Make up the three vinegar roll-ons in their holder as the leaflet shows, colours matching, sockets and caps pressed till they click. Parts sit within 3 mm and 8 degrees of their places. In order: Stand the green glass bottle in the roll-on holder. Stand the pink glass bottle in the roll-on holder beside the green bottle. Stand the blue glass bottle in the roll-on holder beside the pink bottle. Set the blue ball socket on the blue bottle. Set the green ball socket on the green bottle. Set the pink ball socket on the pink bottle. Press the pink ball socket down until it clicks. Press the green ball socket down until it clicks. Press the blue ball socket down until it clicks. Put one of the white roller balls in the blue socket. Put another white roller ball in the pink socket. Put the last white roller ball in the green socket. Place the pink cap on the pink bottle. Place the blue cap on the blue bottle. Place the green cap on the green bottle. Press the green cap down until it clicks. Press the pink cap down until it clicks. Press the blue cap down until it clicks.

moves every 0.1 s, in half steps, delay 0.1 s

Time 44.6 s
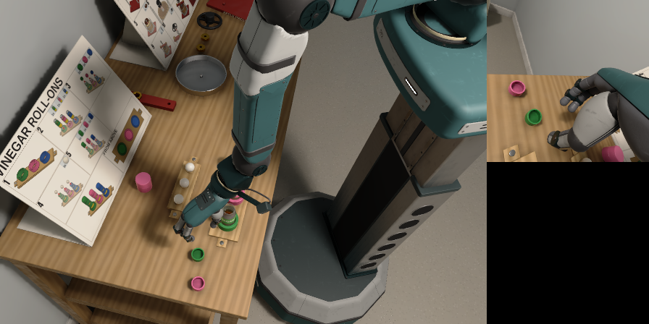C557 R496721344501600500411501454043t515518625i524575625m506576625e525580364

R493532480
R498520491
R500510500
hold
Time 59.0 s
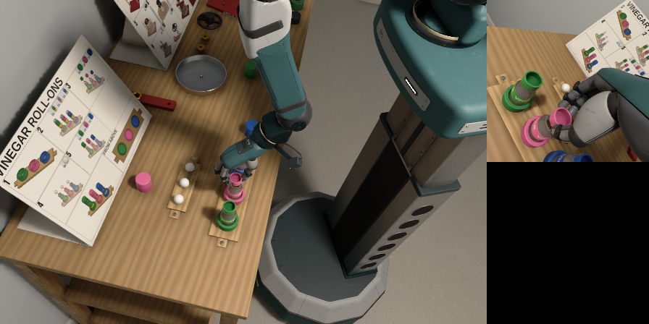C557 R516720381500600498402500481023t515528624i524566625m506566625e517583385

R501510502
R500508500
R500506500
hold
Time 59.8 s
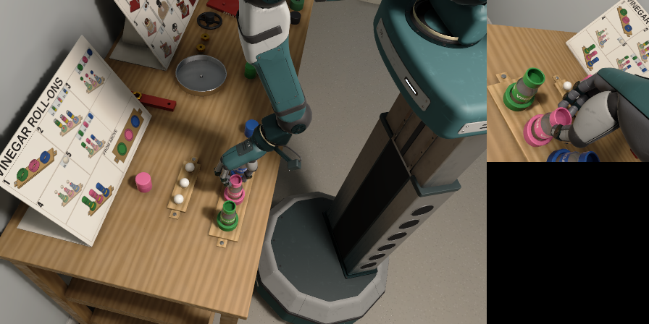C557 R516722381500600498402500482023t515528624i524566625m506566625e517585385

Rt500498500i500502500m500502500
Rt500496500i500504500m500504500
Rt500493500i500508500m500508500
hold
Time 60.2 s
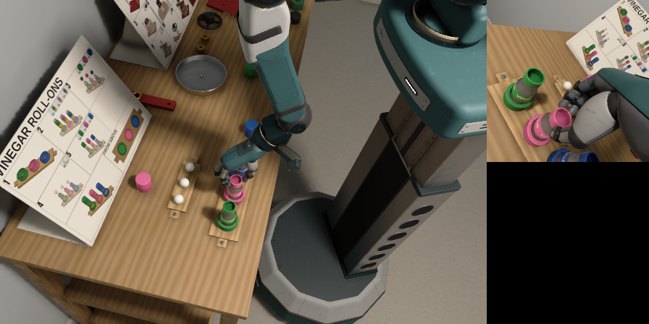C557 R516722381500600498402500482030t515524624i524569625m506569625e517585385

Rt500496500i500504500
Ri500501500
R500494500
R500486500
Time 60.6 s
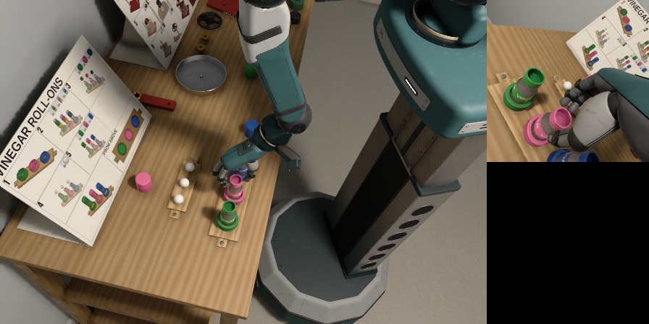C557 R516722381500600498402500482040t515519624i524575625m506574625e517586385

R500476500
R500468500
R500468500
R500474500
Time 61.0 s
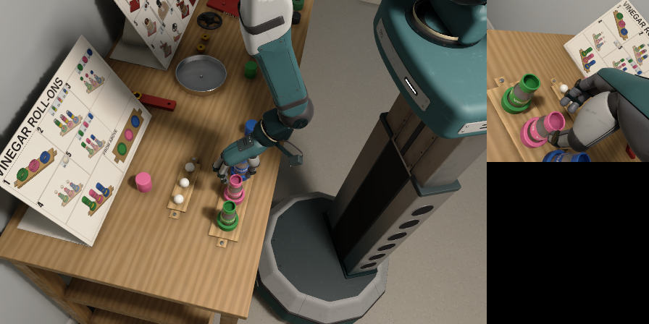C557 R516717381500600498402500482040t515519624i524575625m506574625e517581385

R500486500
R500494500
hold
hold
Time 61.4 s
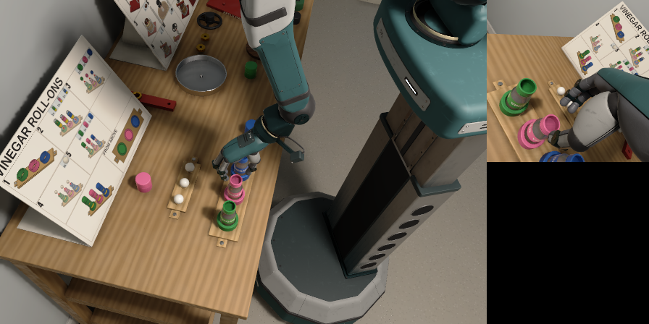C557 R516714381500600498402500482040t515519624i524575625m506574625e518577385

hold
Rt505502500i500504500m501501500
Rt529517498i501519499m501513503
Rt549538485i502541492m500538501
Rt547556468i502556478m499560490
Rt519563456i501546475m498558479
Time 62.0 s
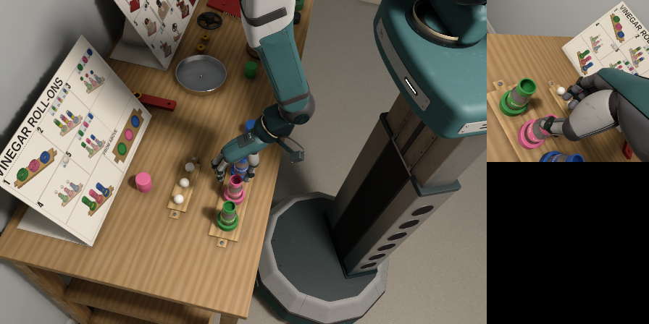C557 R516714381500600498402500482044t544534622i525595624m507590628e518577385

Rt494550462i500523484m498534482
Rt485529479i500508493m499513490
Rt494509493i499498502m499502498
Rt496495505i494477517m499481511
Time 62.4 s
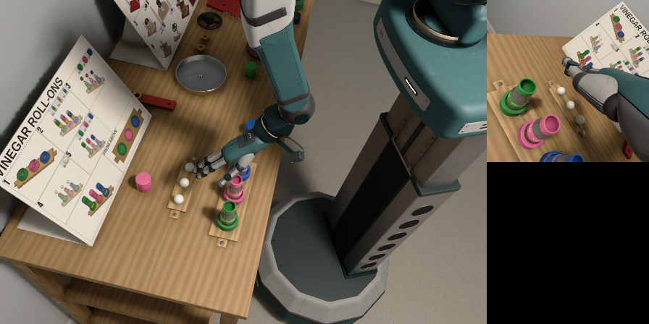C557 R516714381500600498402500482029t562599576i526640601m505646609e518577385

Rt493479512i491445527m499433515
Rt482465512i493421519m501405483
Rt470456501i498431505m502424456
Rt472465495i500461497m502465456
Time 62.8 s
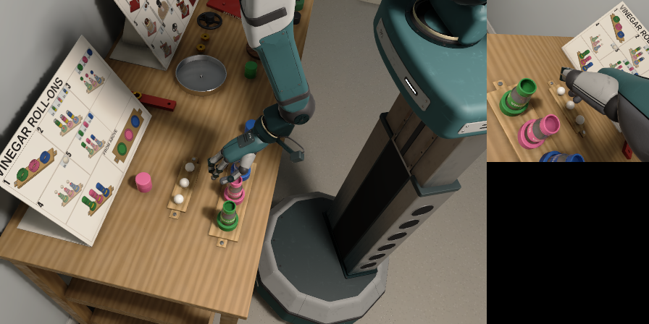C557 R516714381500600498402500482000t551582587i517588628m504578622e518577385

Rt482478494
Rt491489497m501498493
Rt494497496i501497499m500500495
R500504500500500503500t497498498
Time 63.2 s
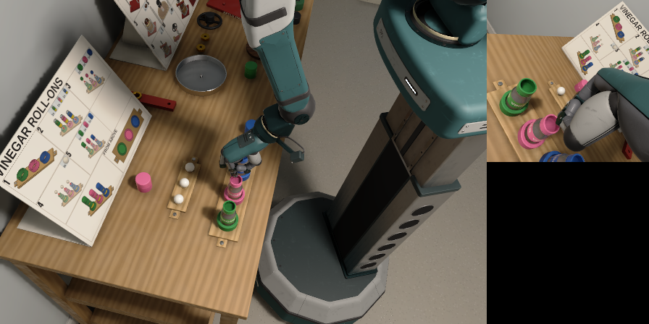C557 R516714381500600498402500482000t524546584i517551625m506543578e518577385

R500512500499498508500m500500498
R500522500500496513500t499499499
R501528502502496514500
R501530502500496513500
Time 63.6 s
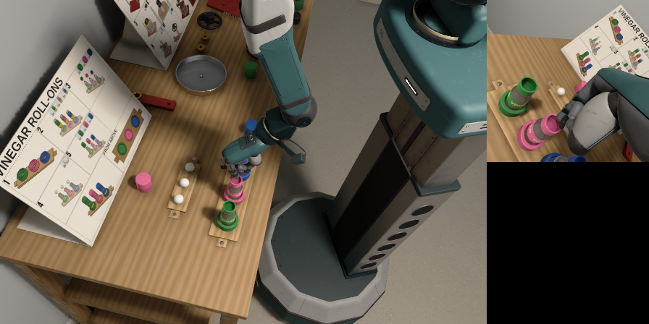C557 R516716381495600498402495481000t521544581i518548624m506543574e517582385

R501526502499498511500t500500499
R500522500
R504522502500500503500
R506524501
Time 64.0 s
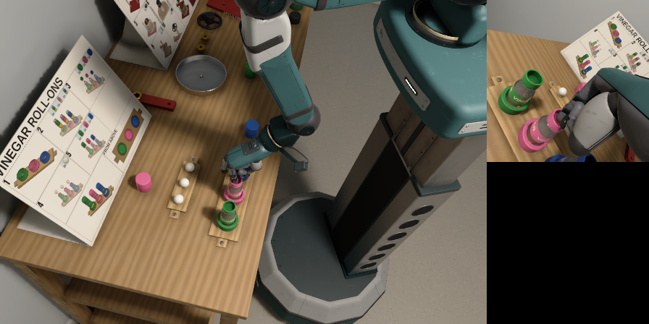C557 R515722381488599497403488479000t521544580i518548625m506543574e517591385

R510530502
R511536504i499501500
R511538504
R512540505
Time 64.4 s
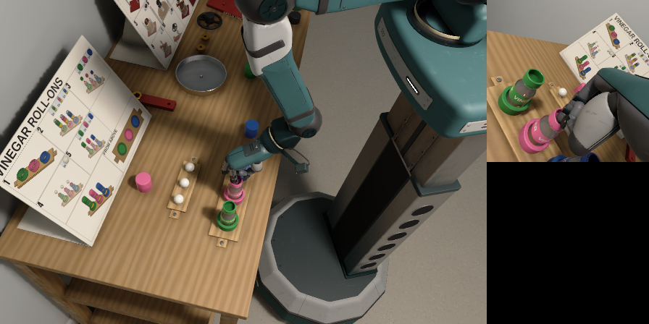C557 R516722381485599496403485480000t521544580i517547624m506543574e517593385

Ri499503501
hold
hold
Ri500501500
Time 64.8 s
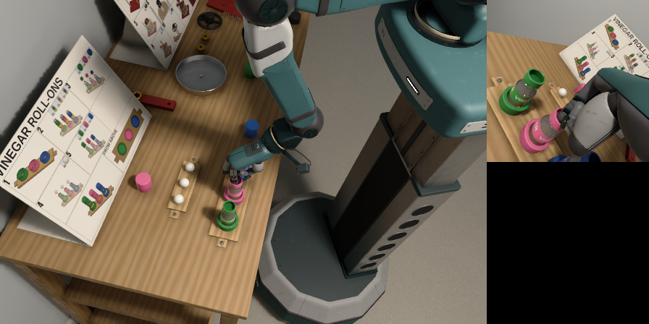C557 R516722381484599496403484480000t521544580i517549625m506543574e517594385

R504534505i499500500
R500524503
R497514503
R494502502i500496499
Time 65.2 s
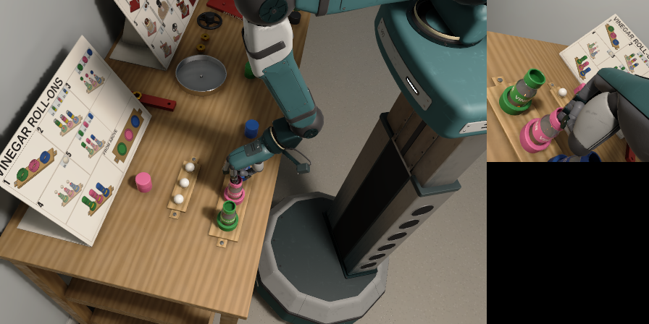C557 R516722381485599496403485480000t521544580i517549625m506543574e517593385

R496490501
R496478501
R498462494500498500500i500501500
R496450483500494500500
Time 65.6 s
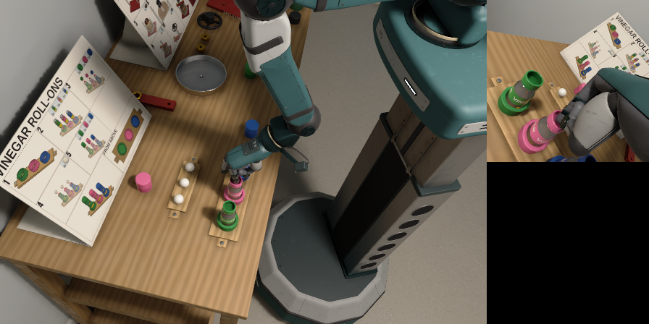C557 R515720381487599497403487479000t521544580i518545624m506543574e517590385

R492452462500488500500
R488464445500484500500
R486490436500482500500
R486522436500482500500
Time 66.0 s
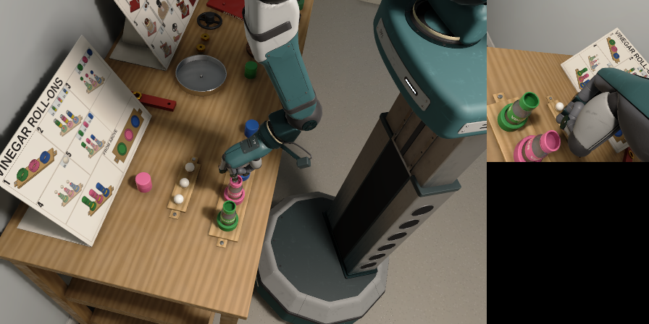C557 R514711374487599496405487472000t521544580i518545624m506543574e519579379

R489542446500486500500
R493546464499492498500
R497540481499496498500
R502530493
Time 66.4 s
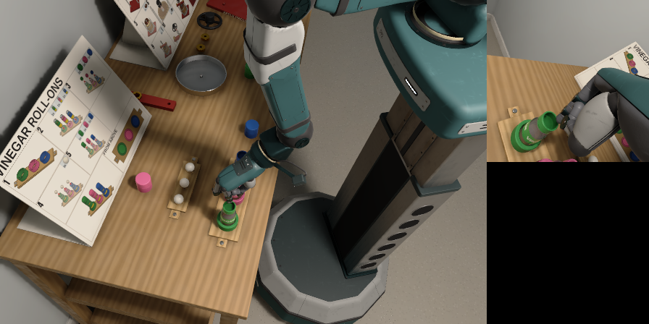C557 R511718363488599496408487463000t521544580i518545624m506543574e521584372

R504522499
R504522502
R505524503
R509530505
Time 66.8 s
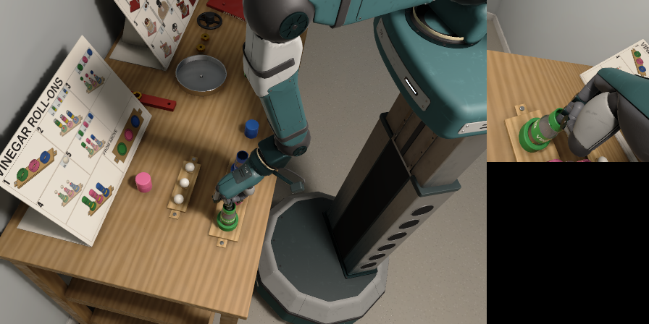C557 R511722362488599495408487463000t521544580i518544623m506543574e521589371

R509536505
R509538505i499503501
R511540507
Ri499504501
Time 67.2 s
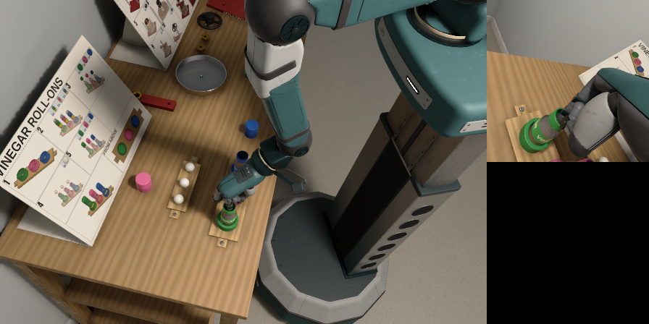C557 R512723362486599494408485463000t521544580i518545623m506543574e522590371

Ri499504501
Ri499504502
hold
R504534505i499505501
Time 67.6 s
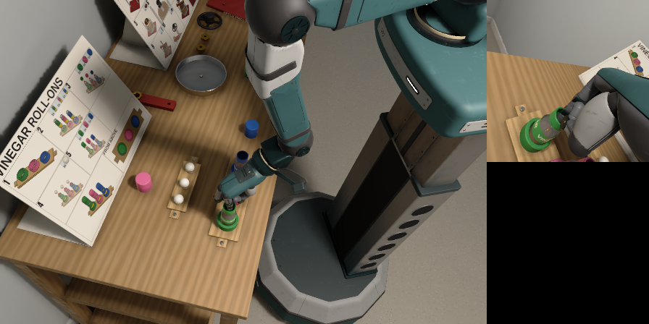C557 R512723363486599493408484463000t521544580i517547624m506543574e522590371

R498524501i499503501
R496514501
R494504499i500502501
R494492499
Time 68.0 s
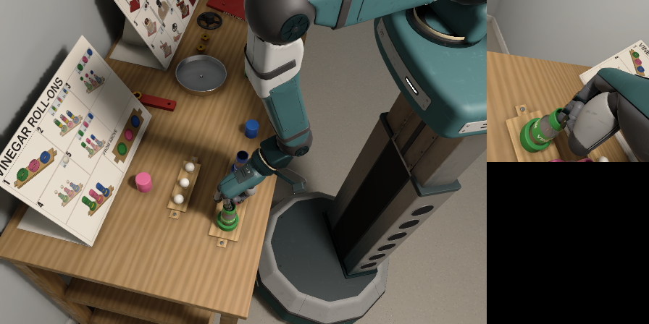C557 R512722362487599494408486463000t521544580i517547624m506543574e522589370

R496480501i499503501
R499466508i500501500
R504456517501504502500i500499500
R509452536500508500500
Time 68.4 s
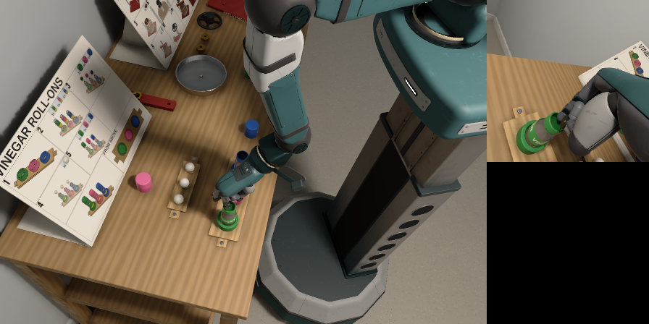C557 R511719363488599495408487463000t521544580i517550625m506543574e522585371

R514448561500516500500i500499500
R517456582500522500500
R518472597500528500500i500499500
R519498601500530500500
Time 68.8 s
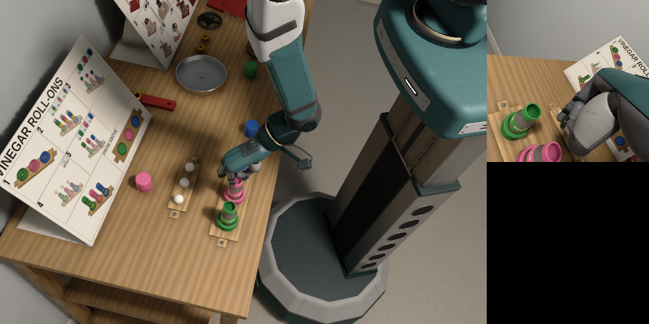C557 R514708374487599496405487472000t521544580i517549625m506543574e519576379

R518520597500530500500
R518536584502526499500
R514546567503520500500
R510548546501514502500
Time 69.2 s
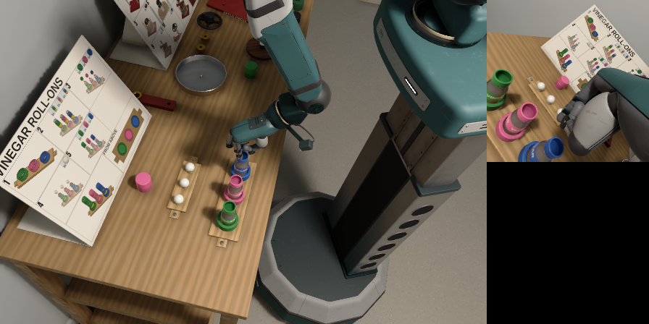C557 R518711392487599499401487492000t521544580i517548625m506543574e516582396

R505544527500510500500
R500536513
R499526506
R503522503
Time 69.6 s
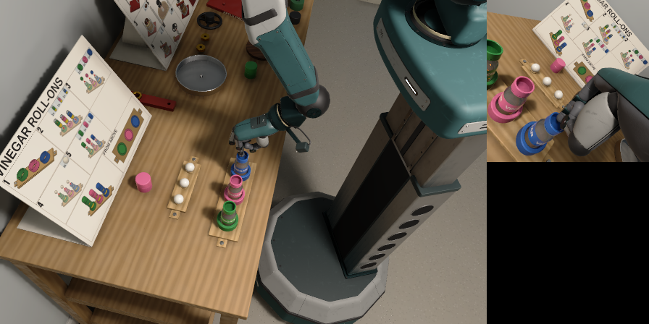C557 R519720399487599500401487500000t521544580i517548625m506543574e515592403

R504520502
R507522499
R510530499
R511534501
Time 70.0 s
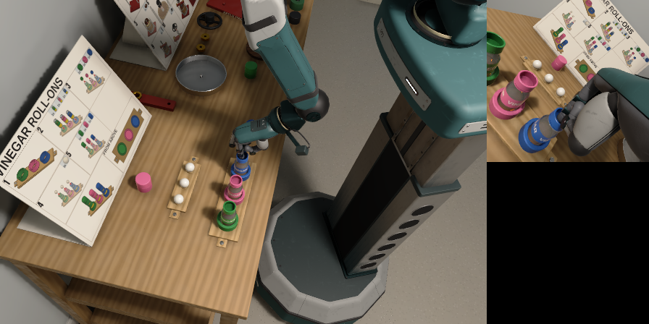C557 R520722399486599500401486500000t521544580i517548625m506543574e515595403

R511538501
hold
Ri500497499
Ri501496499
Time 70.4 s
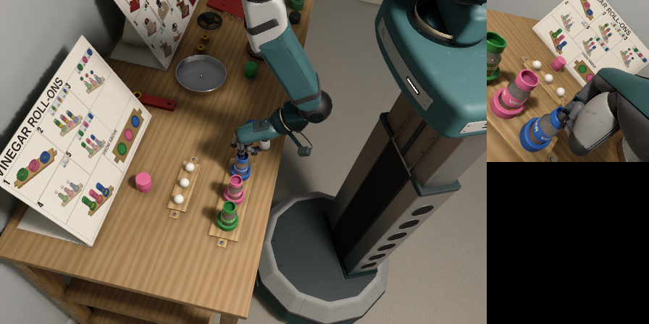C557 R520722399484599500401484500000t521544580i517551625m506543574e516597403

hold
R506538501i501496499
R503532500
R498522501
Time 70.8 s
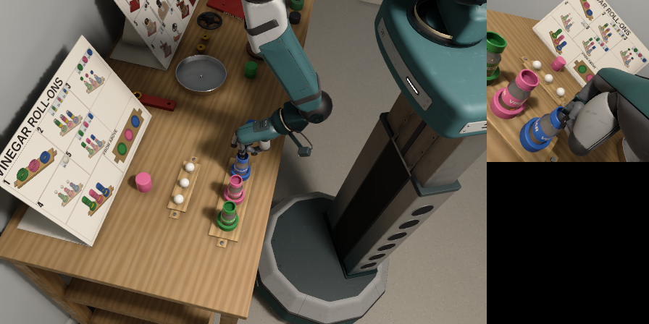C557 R520723399484599500401484500000t521544580i517550625m506543574e516597403

R496510501i501496499
R496502501i501496499
R497492500i500496499
R498484501i500497499
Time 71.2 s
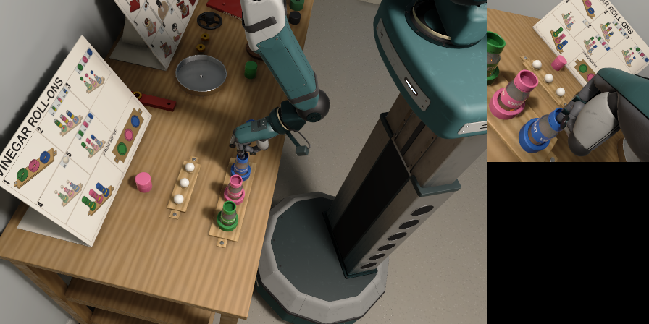C557 R520722399486599500401486500000t521544580i518547624m506543574e515595403

R500476500i500501500
R500472500500500500500
R500472500
R500478500
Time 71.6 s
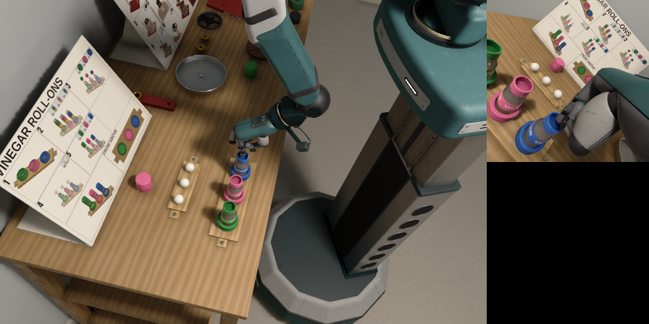C557 R519718399487599500401487500000t521544580i518545624m506543574e515590403

R500486500
hold
hold
hold
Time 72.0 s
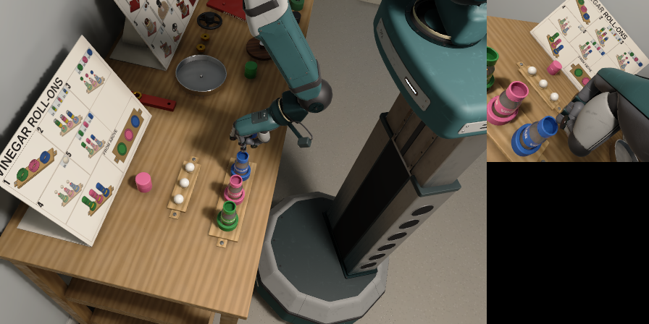C557 R520715399487599500401487500000t521544580i518545624m506543574e515587403

Rt500501502i499505502m500500501
Rt499499517i498519505m499501512
Rt497482538i500538505m499513534
Rt495453540i502545501m499544546
Rt496449525i507540497m501557536
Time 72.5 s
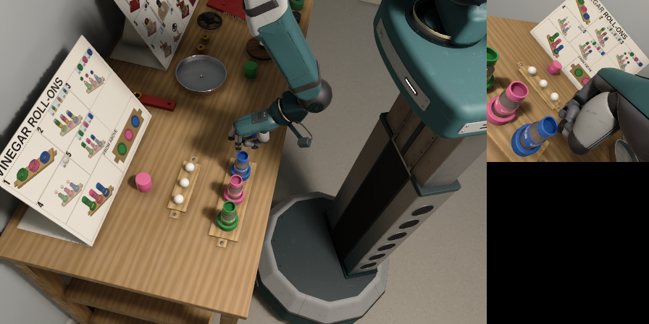C557 R519715399487599500401487500000t520542599i516564628m505544590e515587403

Rt497462506i506525496m501542516
Rt499483498i504512497m501524502
Rt500493498m501511499
Rt500497499
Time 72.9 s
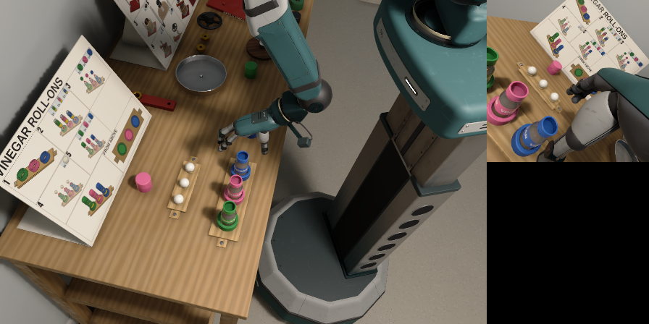C557 R519715399487599500401487500096t515491624i523604625m506600626e515587403

hold
hold
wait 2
R484500500t500512501i501493500m500492500
R467500501t500517501i501488500m500487500
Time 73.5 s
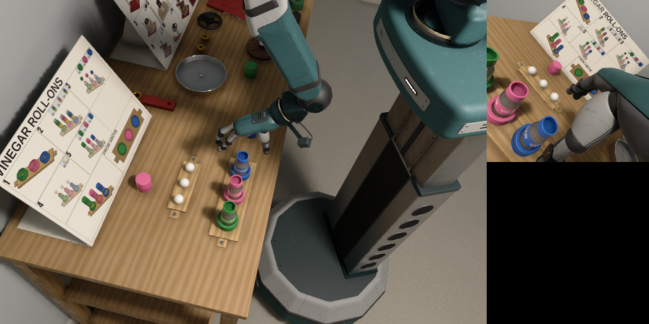C557 R519715399487599500401487500096t515488623i523604625m507606625e515587403

R440494500499500496500t500515501i500488500m500487500
R419488500501500492500t500512500i500488500m500488500
R401498499501500489500t500513500i500487500m500488500
R398518502500502487500t500513500i500488500m500488500
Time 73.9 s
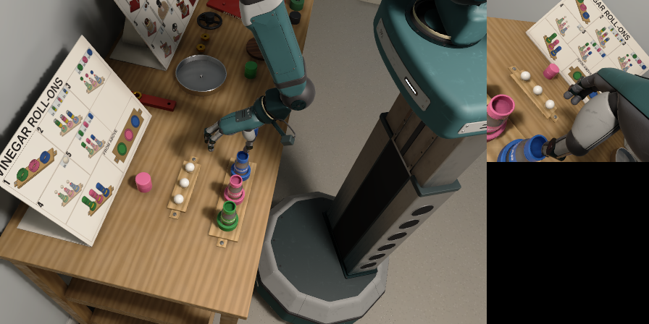C557 R508714399490599500401490500070t515505624i524590625m507591625e516580403

R409536503500502487500t500511500i500488500m500488500
R426548502499500490500t500503500i500495500m500490500
R447550502501500494500t500502500i500495500m500495500
R463544502500500497500t500502500m500497500
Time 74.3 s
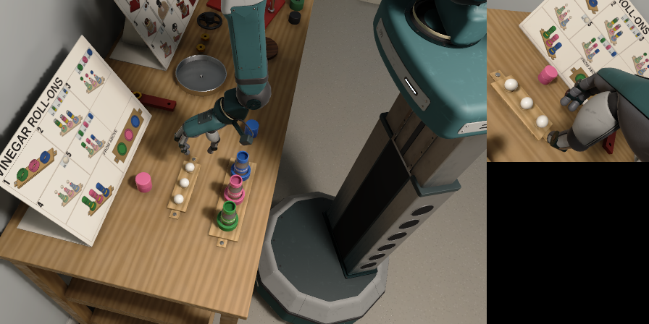C557 R490720400499600500400499500042t515518624i524575625m507576625e516580403

R480532501t500508499i500495499m500497499
R493520501t500502500i500499500m500499500
R498510501t500510498i499495499m500495499
Rt500498501i500501501m500500501
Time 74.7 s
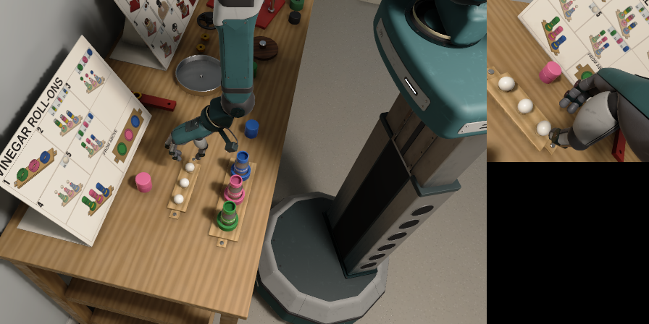C557 R485727400500600500400500500034t515523624i524571625m506572625e515587404

hold
Rt500495501
R500502500i500501500m500501500
R502512499
